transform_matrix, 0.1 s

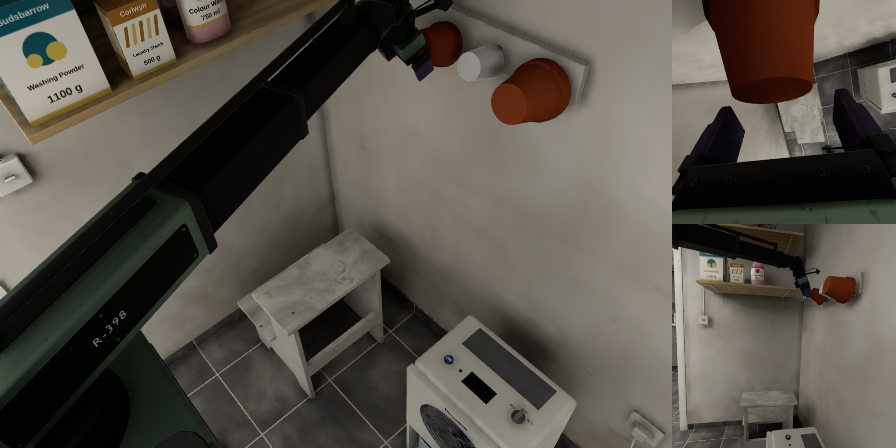R 359 -855 1240, 17 -48 -86, -96 10 -24, 93. Base. Camera -378 -124 1878, 56 -37 -74, -63 -77 -9
matrix: -0.200 -0.965 0.170 0.359 -0.871 0.096 -0.482 -0.855 0.448 -0.245 -0.860 1.240; gripper: 0.093
base: 0.000 0.000 0.000

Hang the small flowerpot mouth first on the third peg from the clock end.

matrix: -0.199 -0.965 0.170 0.360 -0.872 0.096 -0.479 -0.809 0.446 -0.244 -0.861 1.240
